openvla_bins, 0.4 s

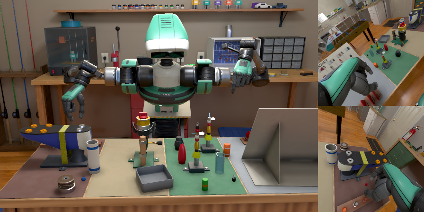R -353 46 1209, 10 97 20, -66 22 -72, 16, tips 15 25 124, 15 69 126, 7 43 74, -10 40 66, -22 39 60. L 334 -75 1275, -16 93 33, 30 -27 91, 15, tips 16 -26 124, 15 -68 126, 7 -43 74, -10 -40 66, -21 -39 60. Base. Camera 545, -1 -96 -29

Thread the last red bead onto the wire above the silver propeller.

87 183 134 128 148 131 43 128 128 128 128 128 128 128 128 128 128 128 128 128 128 128 128 128 128 128 128 128 39 128 128 128 128 128 128 128 128 128 128 128 128 128 128 128 128 128 128
